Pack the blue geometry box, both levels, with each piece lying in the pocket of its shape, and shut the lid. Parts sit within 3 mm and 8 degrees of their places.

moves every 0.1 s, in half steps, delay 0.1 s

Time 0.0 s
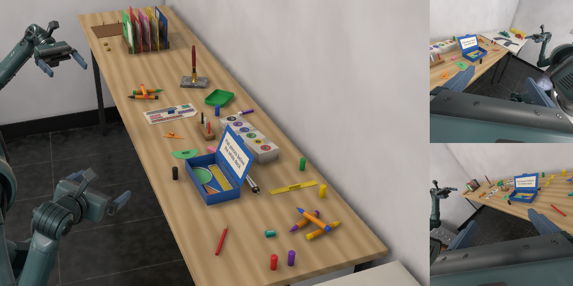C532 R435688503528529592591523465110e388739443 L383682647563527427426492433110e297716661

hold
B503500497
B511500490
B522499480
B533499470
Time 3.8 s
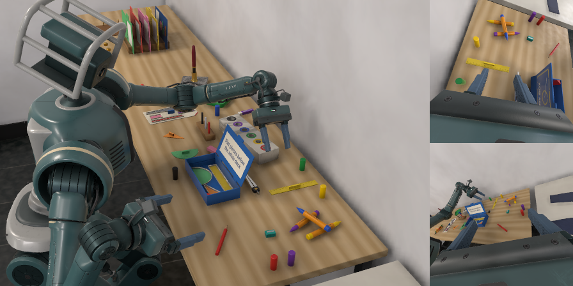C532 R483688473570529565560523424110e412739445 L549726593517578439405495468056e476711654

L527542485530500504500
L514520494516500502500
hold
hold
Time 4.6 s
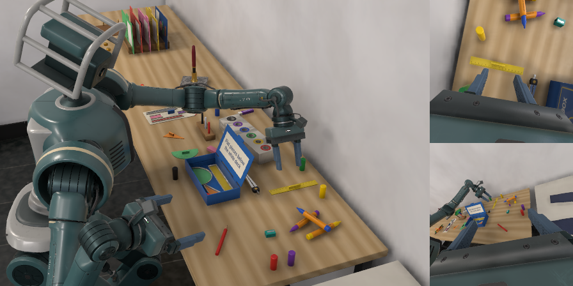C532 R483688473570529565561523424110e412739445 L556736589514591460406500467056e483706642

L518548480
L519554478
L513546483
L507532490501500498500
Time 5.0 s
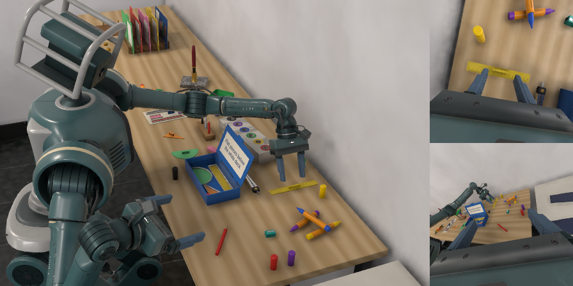C532 R483688473570529565561523424110e412739445 L560746585514591460406499467056e485708636

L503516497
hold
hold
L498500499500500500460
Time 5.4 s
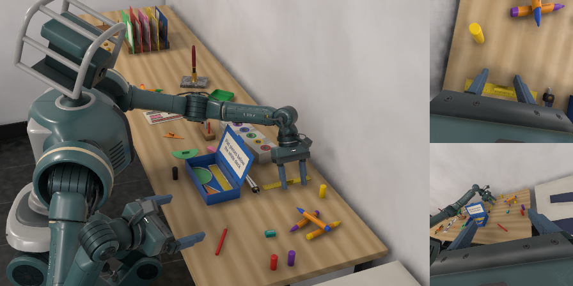C532 R483688473570529565561523424110e412739445 L561750583514591460406500467056e485709635

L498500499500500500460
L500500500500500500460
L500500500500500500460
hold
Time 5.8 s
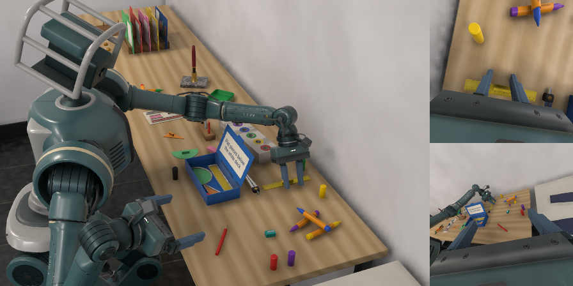C532 R483688473570529565561523424110e412739445 L561750583514591460406500467033e484710635

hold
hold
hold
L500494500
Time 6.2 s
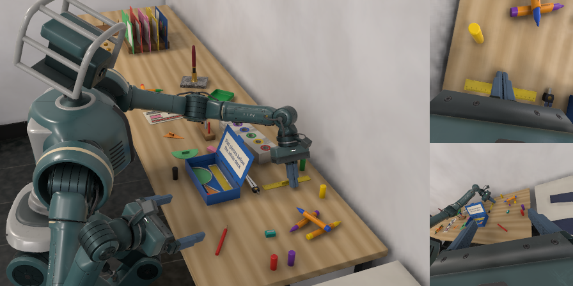C532 R483688473570529565561523424110e412739445 L561750583514591460406500467000e484710635

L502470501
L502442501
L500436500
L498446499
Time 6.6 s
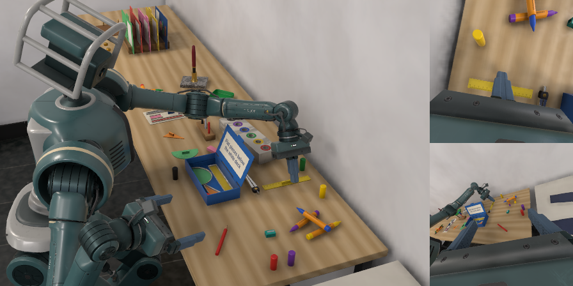C532 R483688473570529565561523424110e412739445 L561744583514591460406500467000e485707635

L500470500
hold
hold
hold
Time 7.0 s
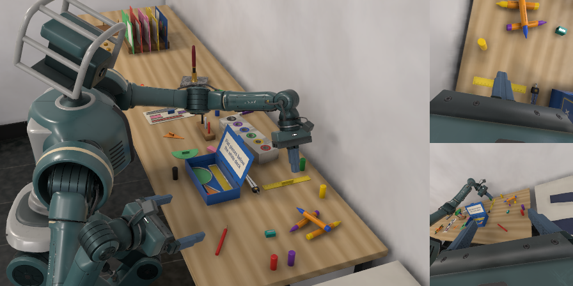C532 R483688473570529565561523424110e412739445 L561736584514591460406500467000e486703635

L485500525500500500540e489516524
L471498552500500500540
L469500560500500500540
L474500547500500500540
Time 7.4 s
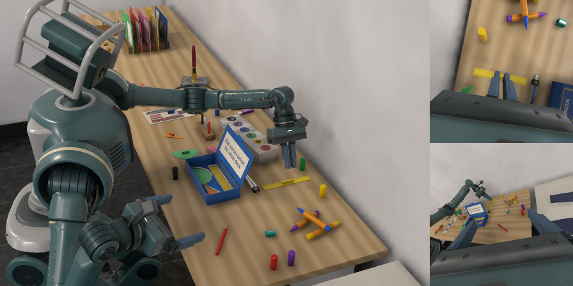C532 R483688474570529565561523424110e412739445 L557736591515591460406501467013e484706641

L485500525499500502538
hold
hold
hold
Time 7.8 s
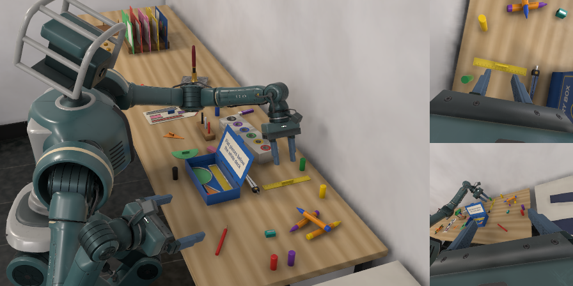C532 R483688473570529565561523424110e412739445 L554736595514591460406500467049e481707647

L503516490
L507534483
L508550477
L509554475
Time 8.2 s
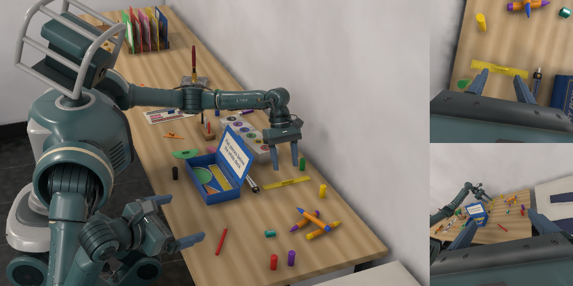C532 R483688473570529565561523424110e412739445 L555741593514591460406500467056e481708646

L505546481500498500500
L503530488
L501516496
hold
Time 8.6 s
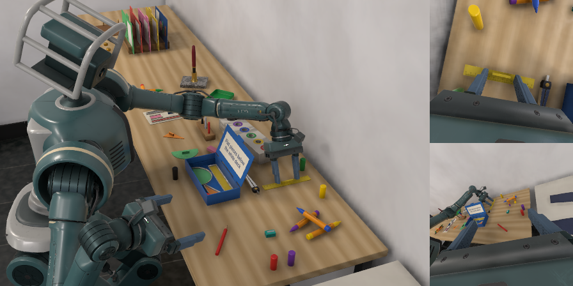C532 R483688473570529565561523424110e412739445 L556750589514591460406500466056e481712642

hold
L500498500500500500460
L500500500500500500460
L500500500500500500460
L500500500500500500460
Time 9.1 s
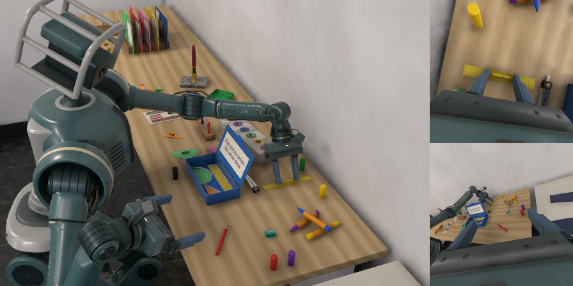C532 R483688473570529565561523424110e412739445 L556750589514591460406500466046e481712642

L500500500500500500490
L500500500500500500490
L500494500500500500490
L500468500
L500442500
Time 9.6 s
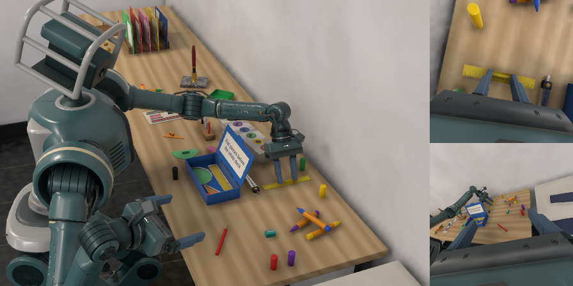C532 R483688473570529565561523424110e412739445 L556750589514591460406500466039e481712642

L500438500
L500446500
L500470500
L500490500
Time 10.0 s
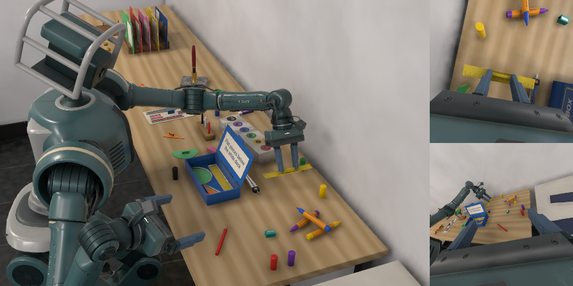C532 R483688473570529565561523424110e412739445 L556737589514591460406500466039e483707643

hold
hold
L492474500500494500500
L484446500500484500500
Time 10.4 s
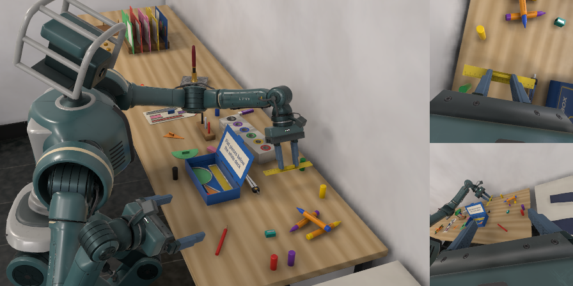C532 R483688473570529565561523424110e412739445 L556736589514591460406499465039e483706643

L475416501500476500500e497480520
L468398502500470500500e499472518
L463390500500466500500e502462515
L455390498500460500500e503460511
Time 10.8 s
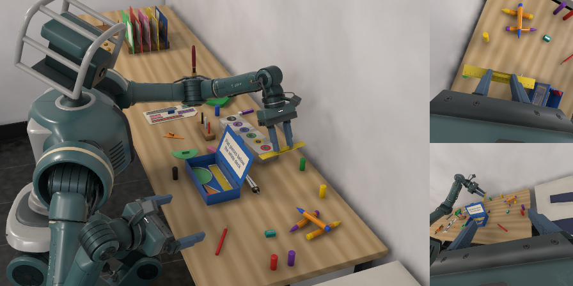C532 R483688473570529565561523424110e412739445 L550716589522590464415500448039e482702647

L446398491499450502500e501454513
L438412485499442502500e500432516
Re500500500 L430440474500436500500e494422521
L425474471499434502500e491428518
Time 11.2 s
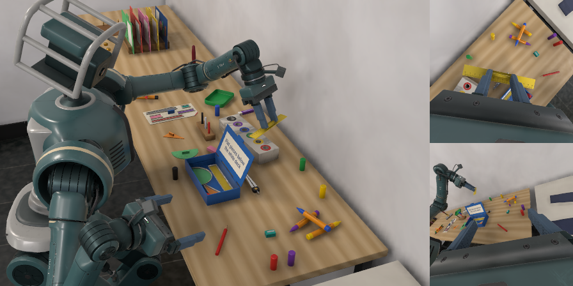C532 R483688473570529565561523424110e412739445 L537695587535590475442500419039e483690650

L425508477499432502500e490436512
L425536485499432502500e492452508
L429566501498436501500e490476512
L436590515498444501500e492504514
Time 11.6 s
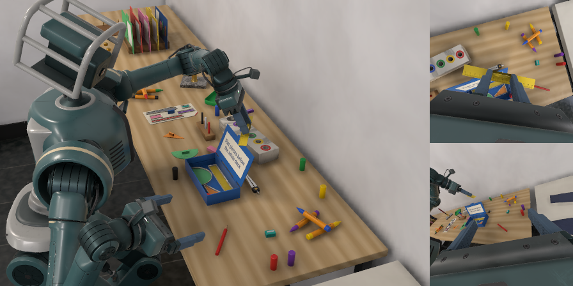C532 R483688473570529565561523424110e412739445 L521699583543590495488500401039e481676653

L446604529499452502500
L455608533499460502500
L461606535499466502500
L466596534500472500500
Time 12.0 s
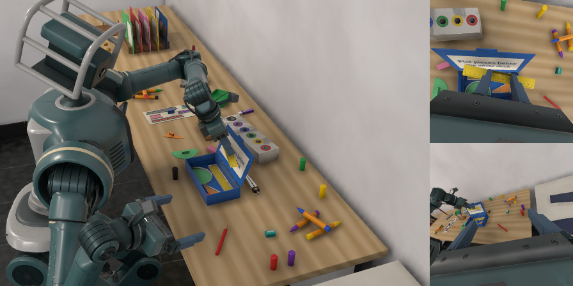C532 R483688473570529565561523424110e412739445 L510722589541591509522500403039e479682657

L474572526500480500500
L483548516500486500500
L492524508
hold
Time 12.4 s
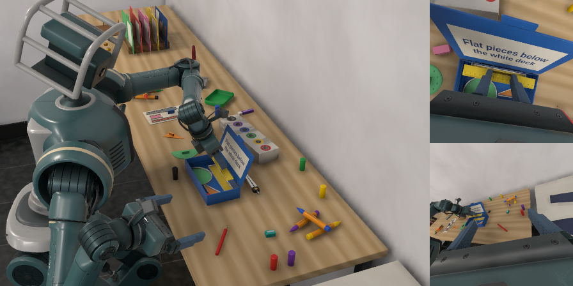C532 R483688473570529565561523424110e412739445 L505736594540590515536500407039e477690660

hold
hold
L504516499
L508536500499498502500
L506544502
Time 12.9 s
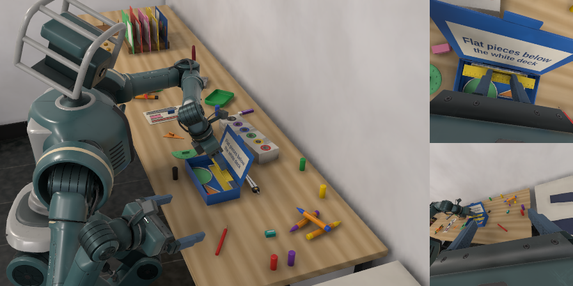C532 R483688473570529565561523424110e412739445 L505738594540590515536500407039e476692660

L502542501498500499500
L500532500
L500524500
L501516498
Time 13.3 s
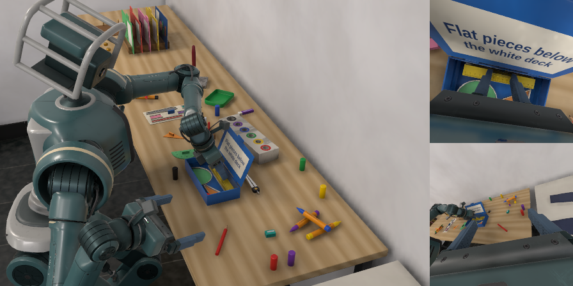C532 R483688473570529565561523424110e412739445 L506747594539591515537499407039e476696660

L500510500
L500504500
L500502500
hold
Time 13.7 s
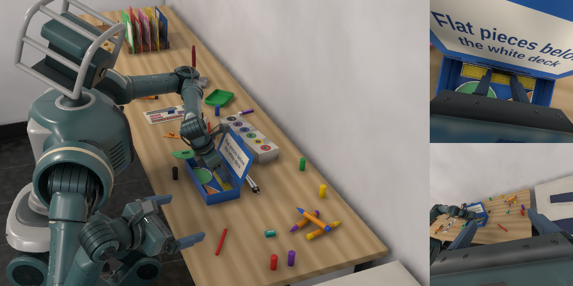C532 R483688473570529565561523424110e412739445 L506749594539591515537499407039e475698660

hold
L500500500500500500510
L500500500500500500507
hold
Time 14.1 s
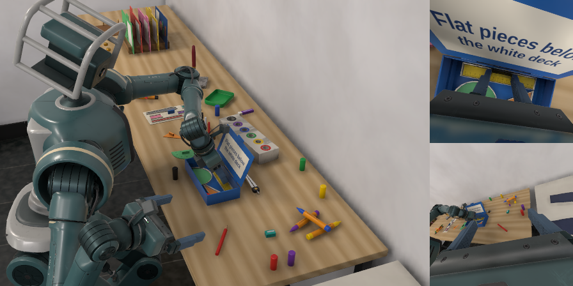C532 R483688473570529565561523424110e412739445 L506749594539591515537499407047e475698660

hold
L500494500
L501468498e504478499
L500442492500506500497e507466496
L503434461500524500500e517462482
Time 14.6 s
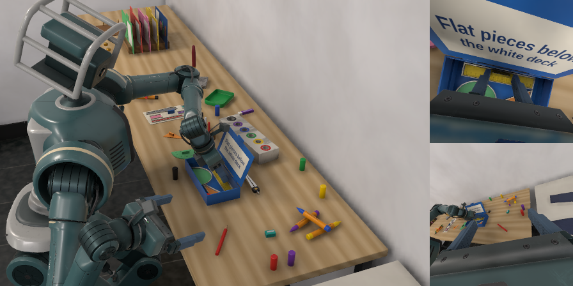C532 R483688473570529565561523424110e412739445 L506746594539591515537499407046e476696660

L507438429502544501500
L513460408502560501500
L518486399500570500500
L528498400498572499500
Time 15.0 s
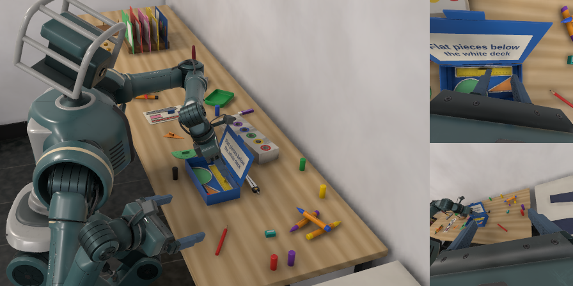C532 R483688473570529565561523424110e412739445 L507734580542591503507500400043e481689653

L537500404498572499500
L542500408500572500500
L548502412500572500500
L554504418498572499500
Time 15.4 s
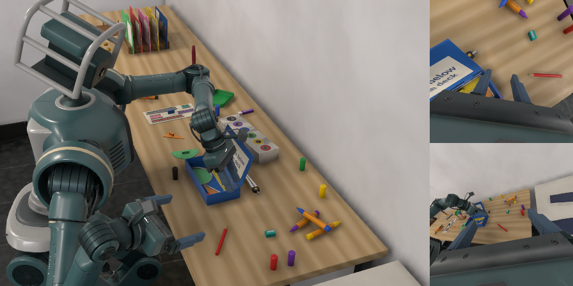C532 R483688473570529565561523424110e412739445 L514733559537591481454500411043e485689644

L561508424498574499500
L565508431499570498500
L565510439499566498500
L554510455498552499500
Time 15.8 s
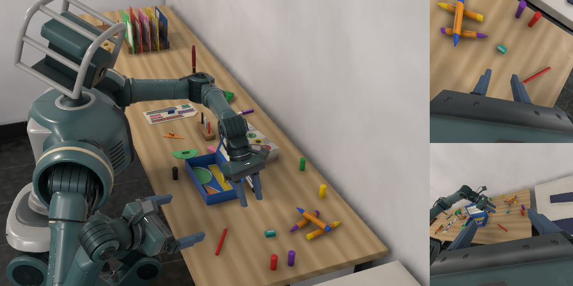C532 R483688473570529565560523424110e412739445 L527734542522591465415500447043e489691632

L539508473498534499500
L520504487500516500500
L507502496500504500500
hold
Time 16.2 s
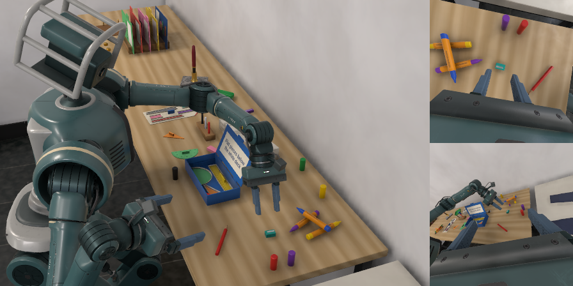C532 R483688473570529565560523424110e412739445 L535736535511591459404500474043e490693621

hold
L504518493
L506536485500502500500
L508550479500504500500
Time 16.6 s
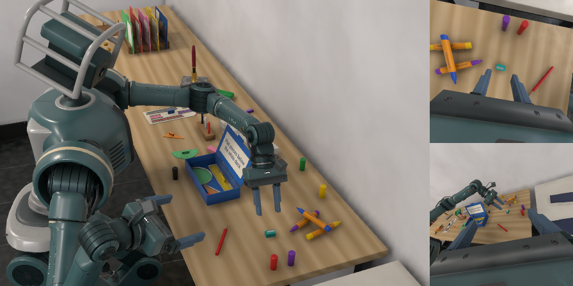C532 R483688473570529565561523424110e412739445 L536737535511591459404500473043e490693620

L508554477500504500500
L505546481
L503532490
L501516496
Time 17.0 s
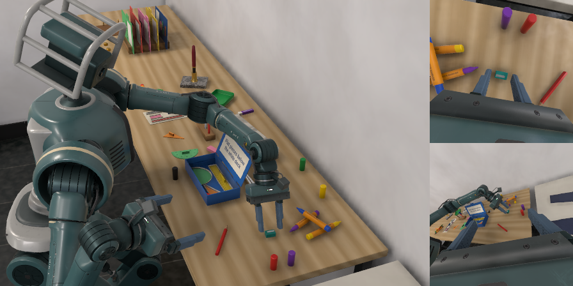C532 R483688473570529565561523424110e412739445 L538748530510591459403499476043e490699614

hold
hold
L500498500501500498460
L500498500500500500460
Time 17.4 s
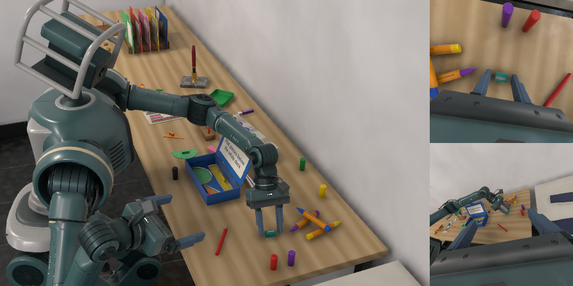C532 R483688473570529565561523424110e412739445 L538750530510591459403500476043e490700614

L500500500500500500460
L500500500500500500466
hold
hold
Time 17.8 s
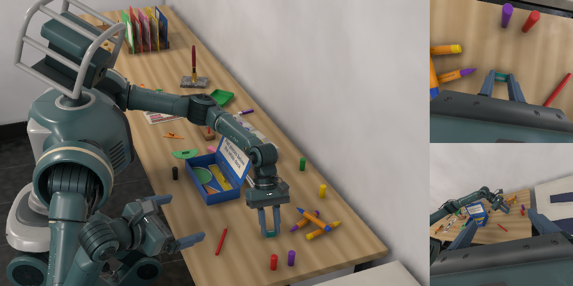C532 R483688473570529565561523424110e412739445 L538750529510591459403500476027e490699614

L500496500
L502470501
L502442501
L500436500
L498448499
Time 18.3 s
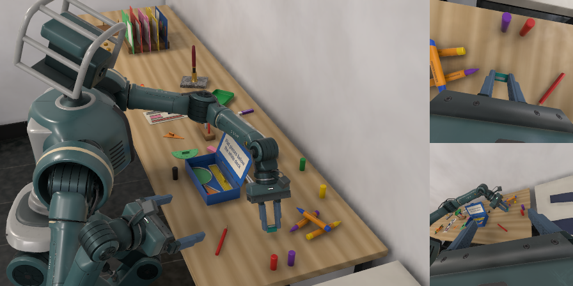C532 R483688473570529565561523424110e412739445 L538743530510591459403500476027e490696614

L500470500
L500490500
hold
hold
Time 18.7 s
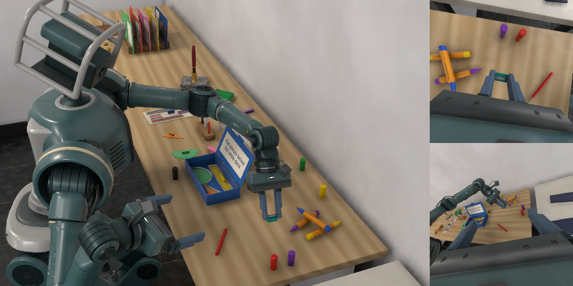C532 R483688473570529565561523424110e412739445 L538736530510591459403500476027e491692614

L485492523500488500500
L470480548500472500500
L457468573500460500500
L444462588499450502500
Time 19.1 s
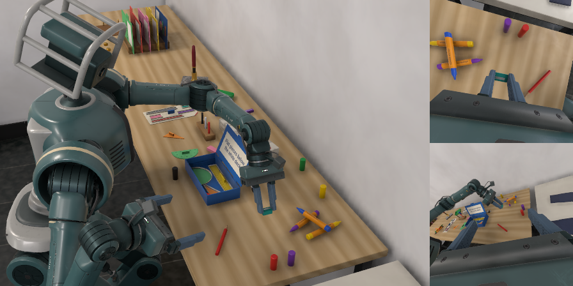C532 R483688474570529565561523424110e412739445 L534733536516590461407500463027e490691622

L439458599499444502500
L438458603502444501500
L440462604502442501500
L443466609501440502500
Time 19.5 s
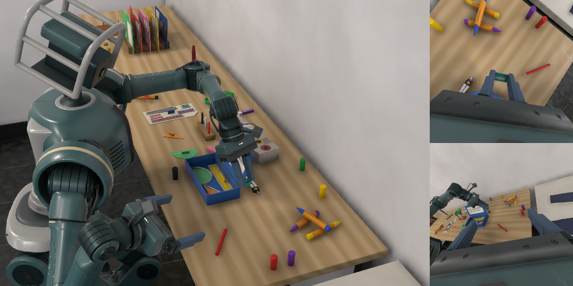C532 R483688473570529565561523424110e412739445 L520724558531590470430500429027e486685644

L449472615501440502500
L455476618499440502500e448474575
L460482622501438502500
L464486629502436501500
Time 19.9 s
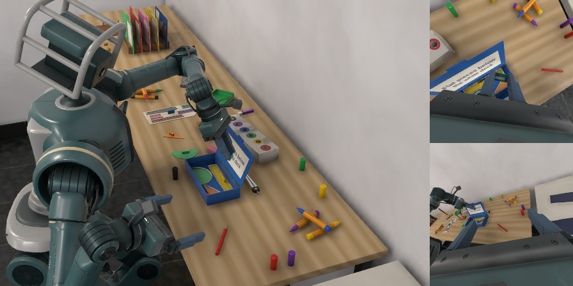C532 R483688473570529565561523424110e412739445 L509718583541590486469499405027e476680661

L470494629502438501500
L474498632501438502500
L474498632501436502500
L474500630502438501500
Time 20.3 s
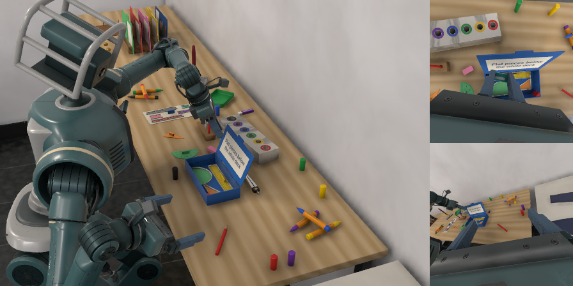C532 R483688473570529565561523424110e412739445 L503717611542591506515499401027e460680677

L474500632502438501500
L474502632499438502500
L472502629499438502500
L470504629502438501500
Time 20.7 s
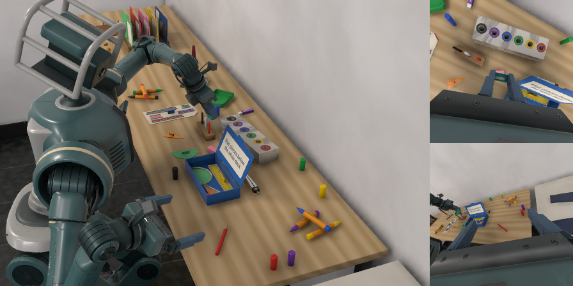C532 R483688473570529565561523424110e412739445 L497717640535591524558499419027e441682688

L467510626502438501500
L464516623502438501500
L462522622502438501500
L460528620500440500500
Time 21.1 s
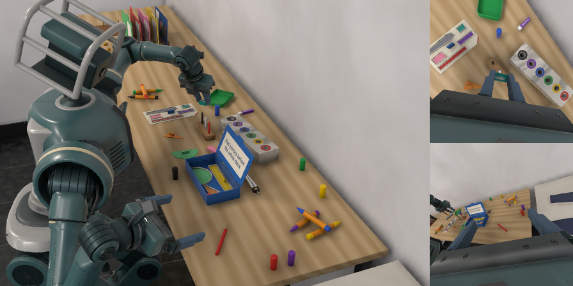C532 R483688473570529565561523424110e412739445 L489720667520591537589500455027e423684692

L457532617500440500500
L456536614502442501500
L454540612502442501500e458504501
L453544607500442500500e467504499
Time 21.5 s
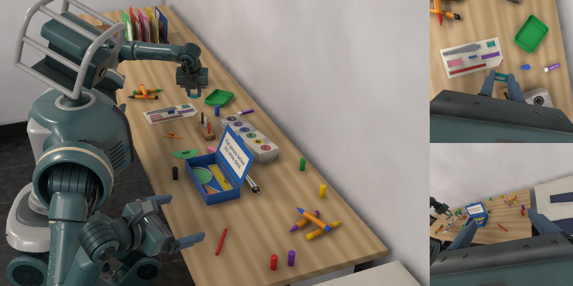C532 R483688473570529565561523424110e412739445 L480727693501591542600500498027e410684693

L458546598500448500500e477502500
L463550587502454501500e487500501
L476550556502470501500e496500501
L492544523500488500500e499500502
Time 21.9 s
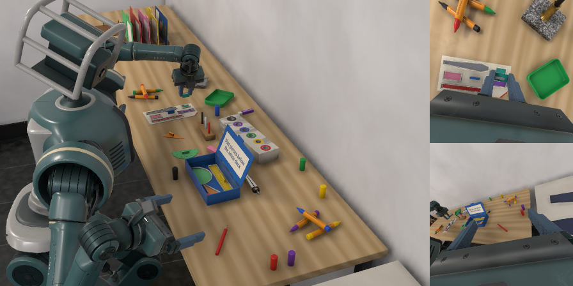C532 R483688473570529565561523424110e412739445 L471738713485591539593500536027e405685693

L499526504e501500502
L500508500501500498500e500500500
Le500502500
L500500500500500500500
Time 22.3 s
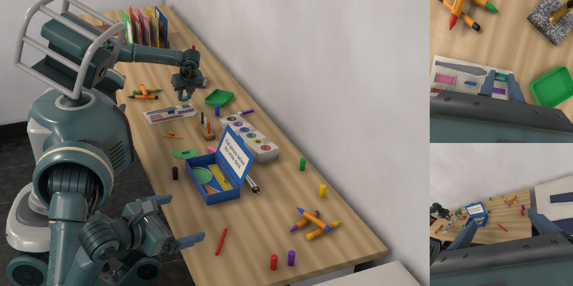C532 R483688473570529565561523424110e412739445 L470743715484591539592500538027e405685693

hold
L502502499
L505514497
L507526498
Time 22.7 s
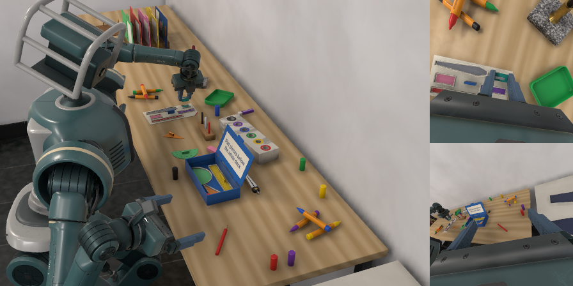C532 R483688473570529565561523424110e412739445 L471743714484591539592500538027e405685693

L504526499
L502518501
L502512501500500500500
L500510500
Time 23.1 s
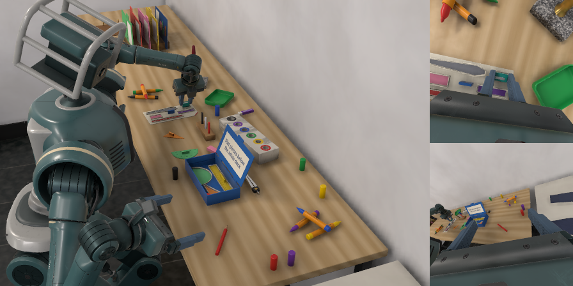C532 R483688473570529565561523424110e412739445 L471748714484591539592500538027e406685693

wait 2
L500500500
hold
L500500500500500500510
L500500500500500500507
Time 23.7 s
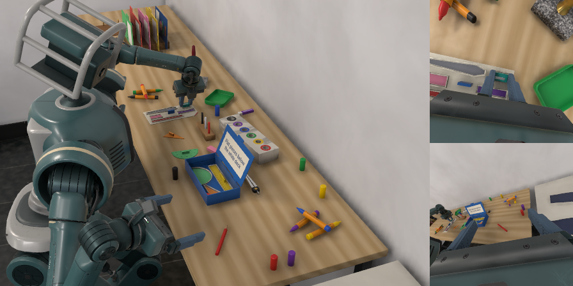C532 R483688473570529565561523424110e412739445 L471749714484591539592500538027e407685693

hold
hold
L500496500
L501470498
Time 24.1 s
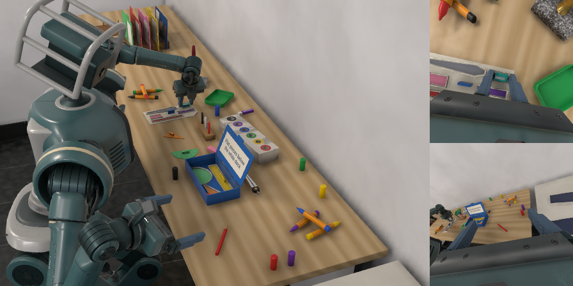C532 R483688473570529565561523424110e412739445 L471749714484591539592500538034e407685693

L504442493500504500491
L515424469500520500500
L526422443499536502500
L536436417499552502500
